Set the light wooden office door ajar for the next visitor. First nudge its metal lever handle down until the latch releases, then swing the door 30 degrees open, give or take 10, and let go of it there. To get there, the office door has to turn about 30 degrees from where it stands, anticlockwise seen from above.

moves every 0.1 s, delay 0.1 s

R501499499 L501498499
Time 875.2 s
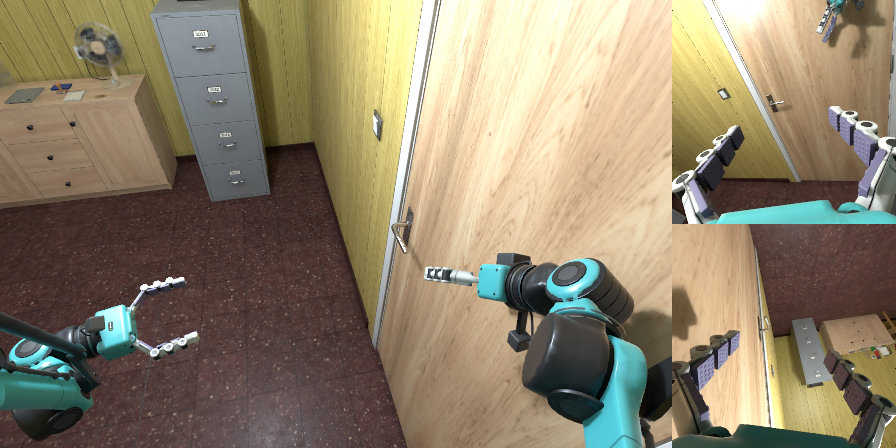C545 R559638349475573563405470496116e524568219 L429659347589507545544514411116e415580276

R499501502501497496500
R496503506502492491500
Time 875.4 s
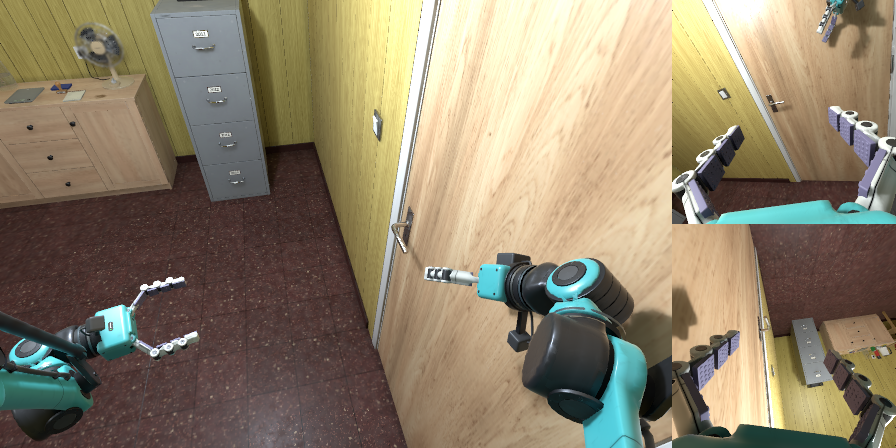C545 R559638349475573563405470496116e524568219 L429659347589507545544514411116e415580276

R493508514504485482500
R490512521505479474495
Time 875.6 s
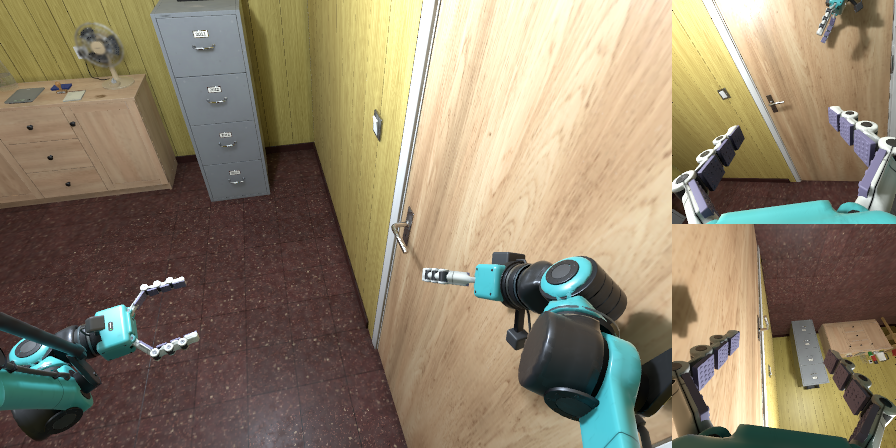C544 R558639351476574563403476491116e525568219 L429659347589507545544514411116e415580276

R487515527506473468500
R486516529506470465488
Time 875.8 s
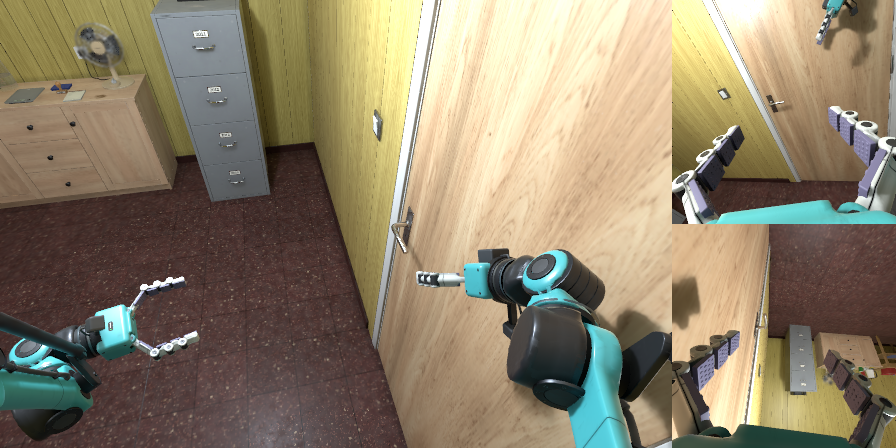C544 R556641355480576562403492478116e529566220 L429659347589507545544514411116e415580276

R486517531505468464500
R487518532504468464491
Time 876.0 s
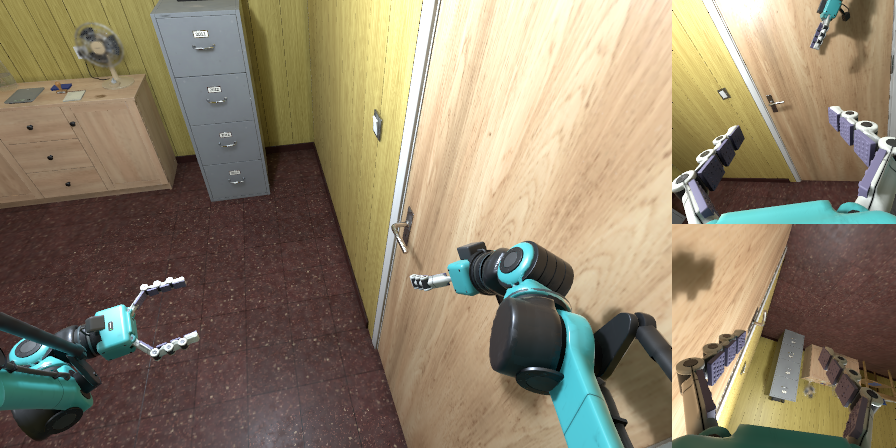C545 R554644360484577562409512461103e533565223 L429659347589507545544514411116e415580276

R488518533503467464500
R489519533501467464489
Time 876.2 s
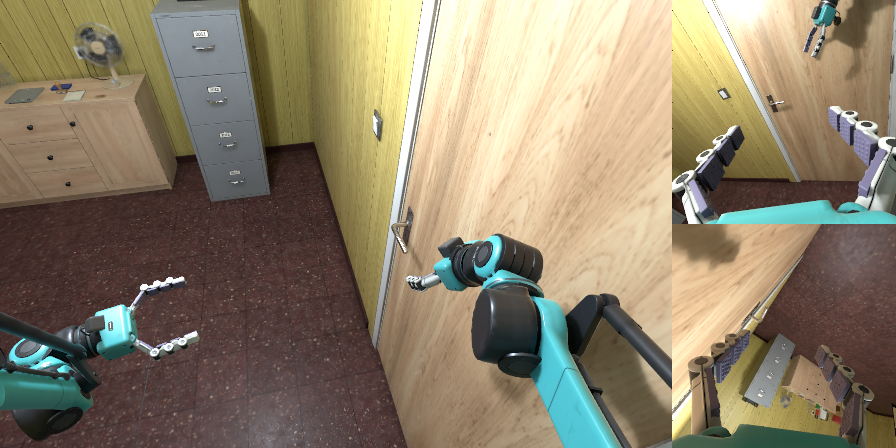C545 R551648365489579561422531446095e538563228 L429659347589507545544514411116e415580276

R490519534500467465500
R491520534499466465488
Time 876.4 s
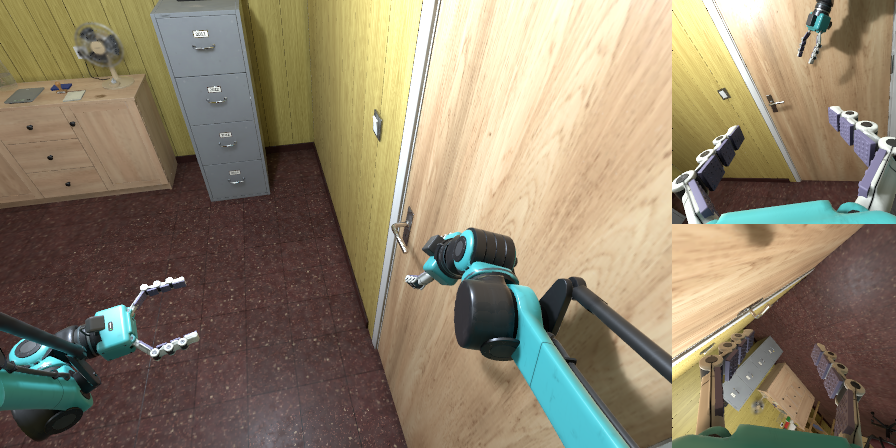C545 R549651371495580560442546433084e541561235 L429659347589507545544514411116e415580276

R492520535498466466500
R493521535497466466488
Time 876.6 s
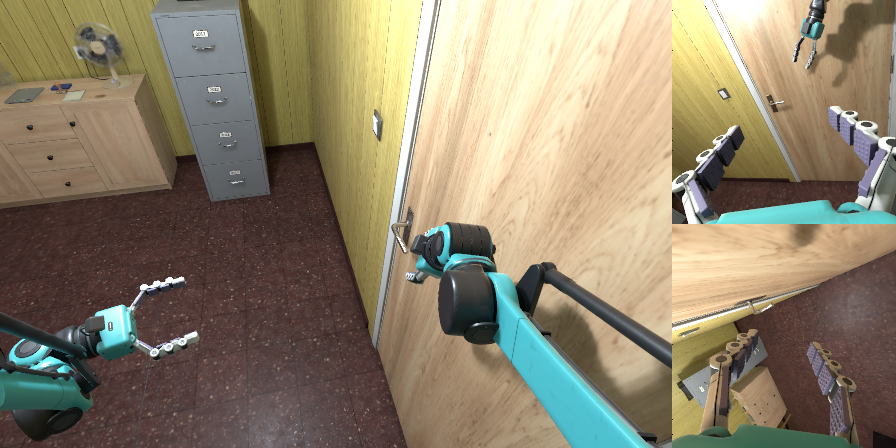C545 R548655377499581559467555424073e543559243 L429659347589507545544514411116e415580275

R494521536495466466500
R494522536494465466491
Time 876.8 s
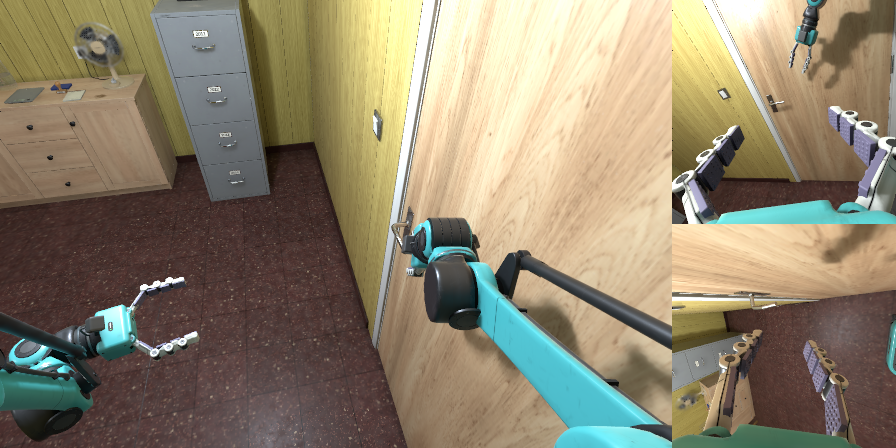C545 R547658383504582558494558419062e544559252 L429659347589507545544514411116e415580275

R495522536493465467500
R496523536493465468495
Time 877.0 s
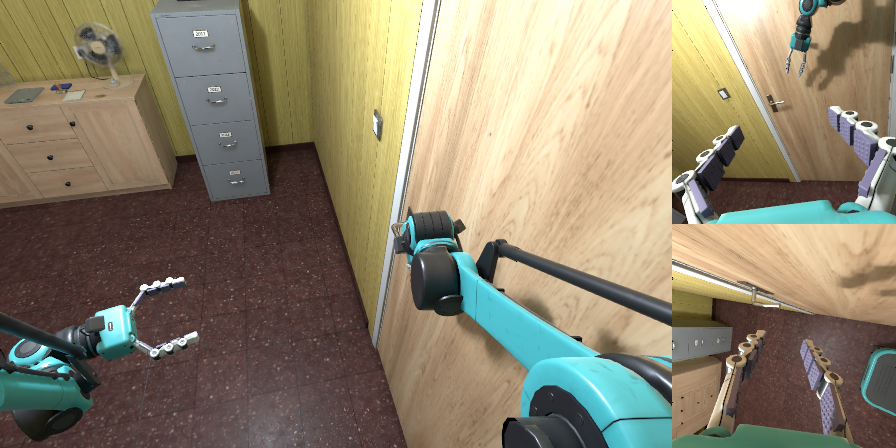C545 R545662389509582556522553418054e543559261 L429659347589507545544514411116e415580275

R498523536492464468500
R499524536491464468500
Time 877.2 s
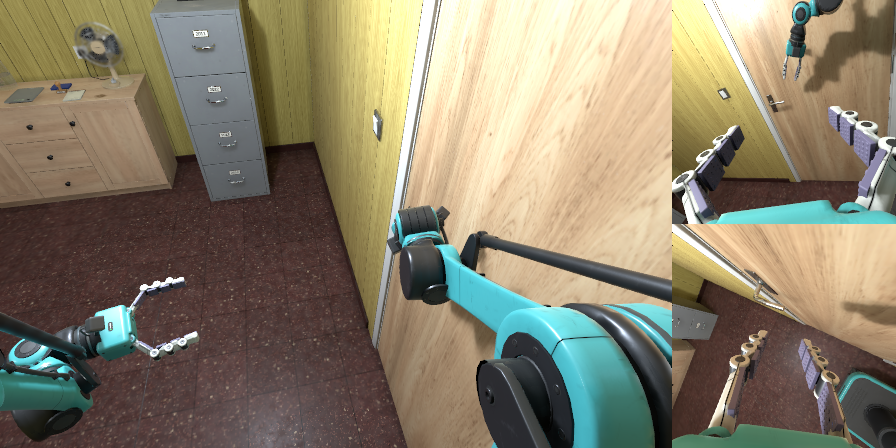C545 R545666396513583555547544423048e543560270 L429659347589507545544514411116e416580275

R500525536489464468500
R501525536488464469500
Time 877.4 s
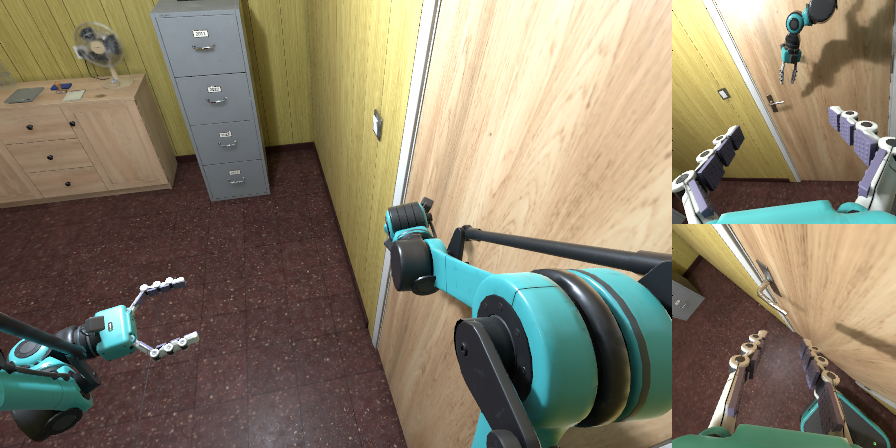C545 R545671402517583554569529434048e542563279 L429659347589507545544514411116e415580275

R503526536487464470500
R504527535487464470500
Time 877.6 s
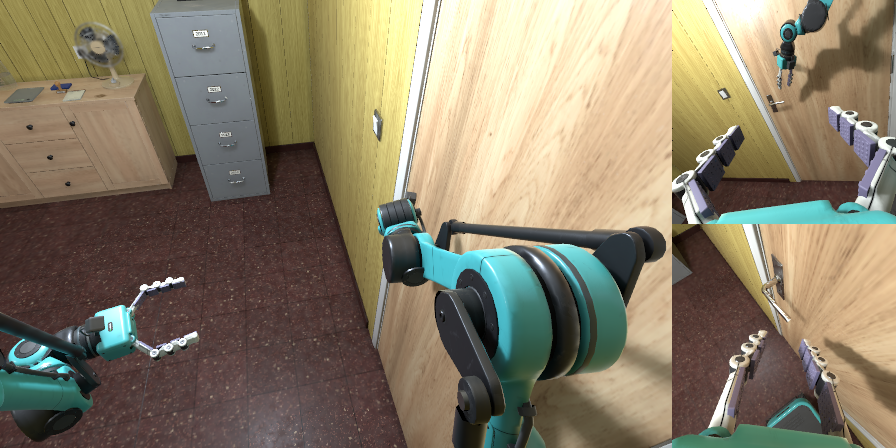C545 R545675408521583552585511448048e540566287 L429659347589507545544514411116e416580275

R505529534487464471500
R507531534486463472500
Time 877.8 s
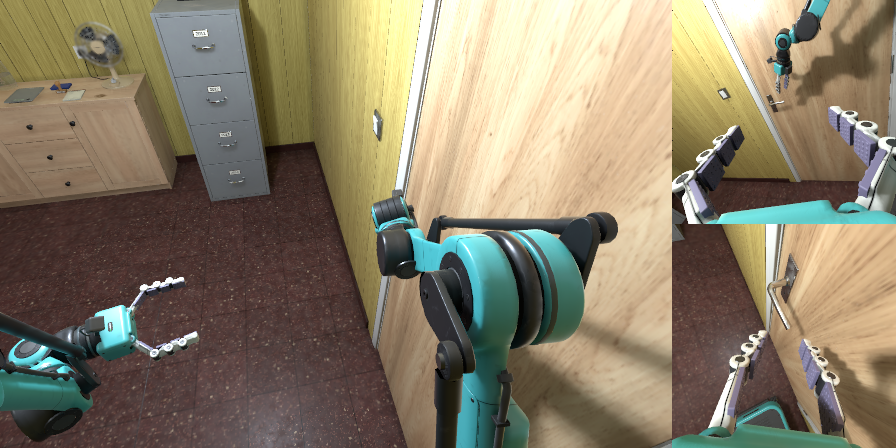C545 R545680414525583550594492467048e539570295 L429659347589507545544514411116e416580275

R509532532486465474500
R511534530486467476500
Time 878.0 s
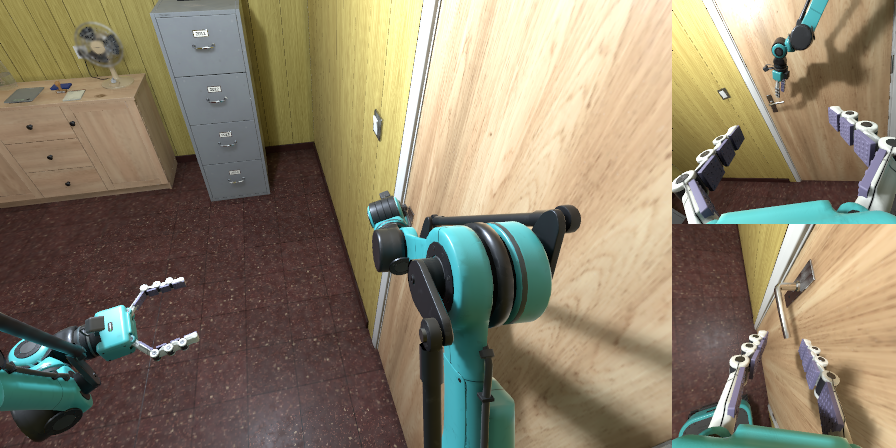C545 R546685420528583549596475488048e538574302 L429659347589507545544514411116e416580275

R512534526490475482500
R513533522494485489500
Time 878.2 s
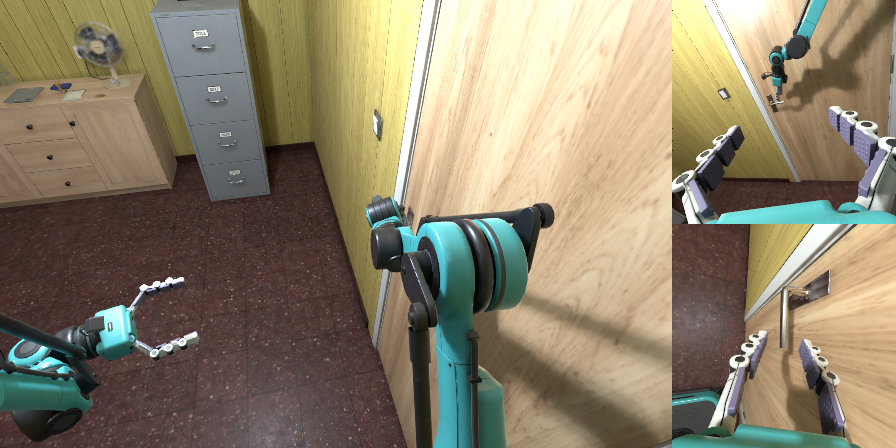C545 R548692425530582548592462509048e538579309 L429659347589507545544514411116e416580275

R512530518
R511525514
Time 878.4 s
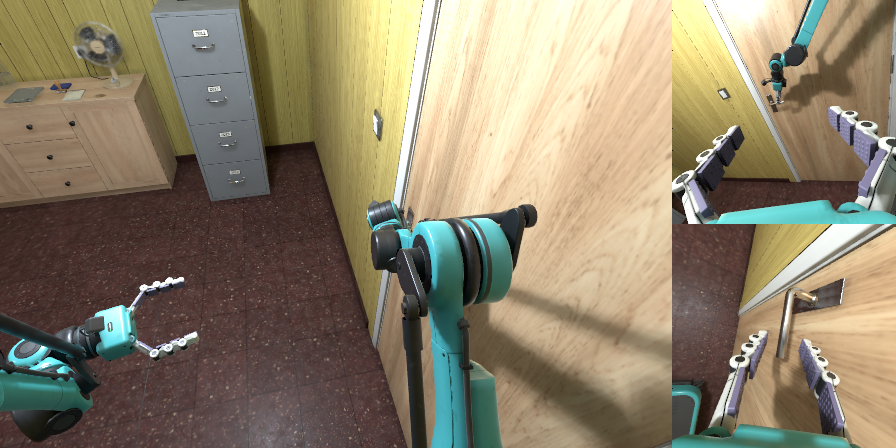C545 R550697429531582548588457517048e538584314 L429659346589507545544514411116e416580275

R509519511
R506513508
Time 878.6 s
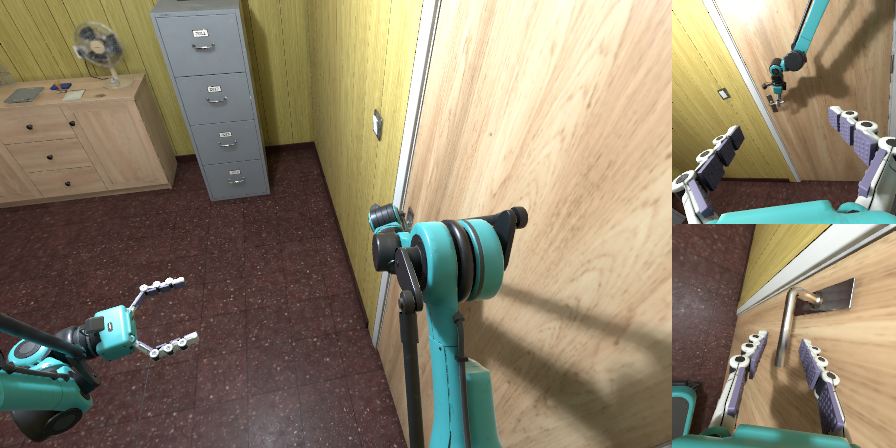C545 R552702431531582548588456518048e538588318 L429659346589507545544514411116e416580275

R504508504
hold
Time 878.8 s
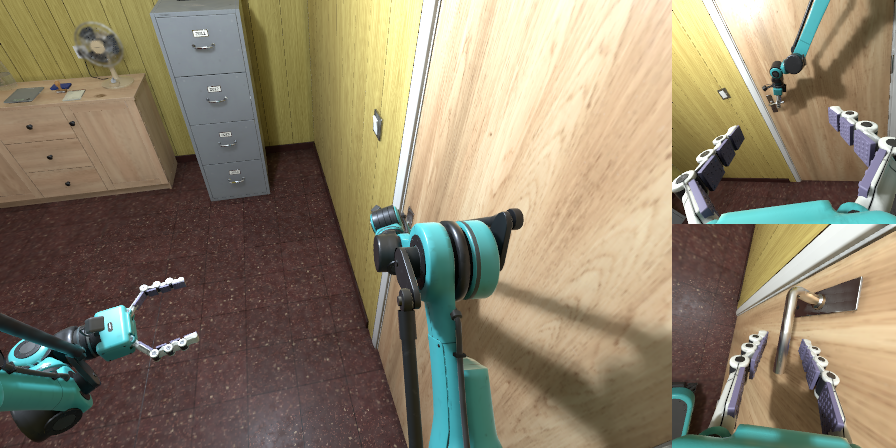C545 R552704433531582548588456518048e539591320 L429659346589507545544514411116e415580275

hold
hold
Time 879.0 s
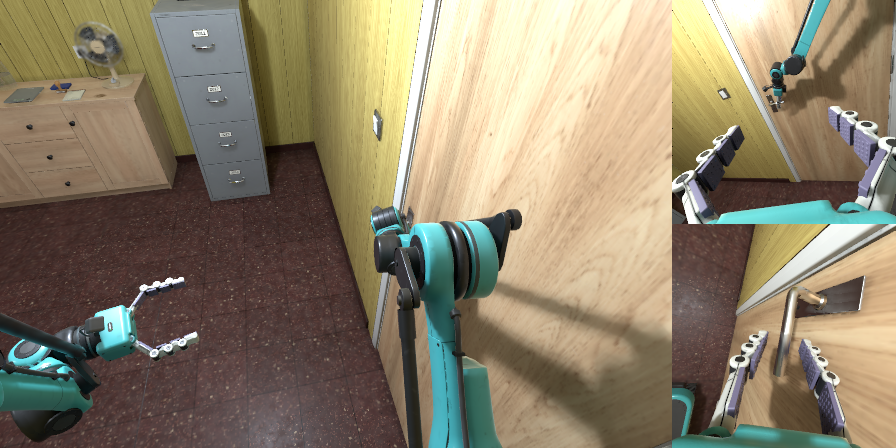C545 R553705433531582548588456518049e539592321 L429659346589507545544514411116e416580275

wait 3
R501497499
hold
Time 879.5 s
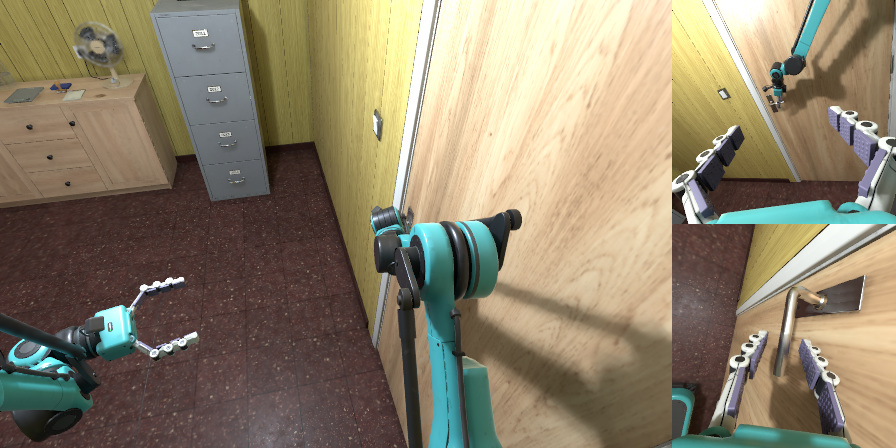C545 R553705433531582548588456518048e539592321 L429659346589507545544514411116e415580275

hold
hold
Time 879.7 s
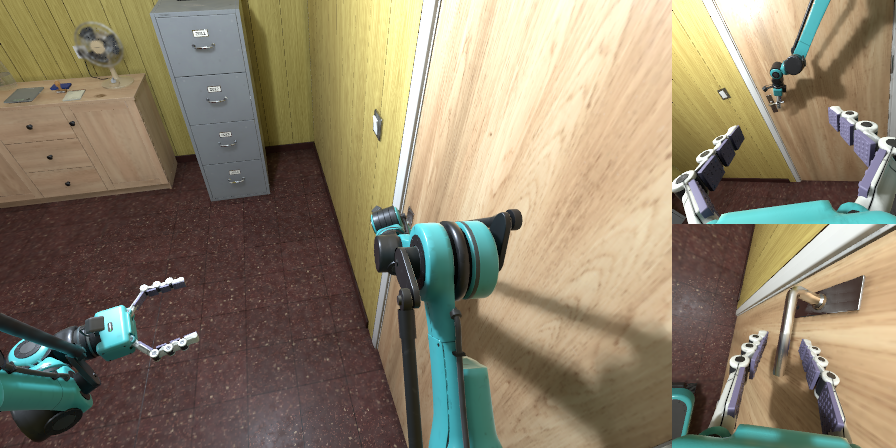C545 R553705433531582548588456518048e539592321 L429659347589507545544514411116e415580275

R501498499500500500489
R501497499
R501497498500499500460
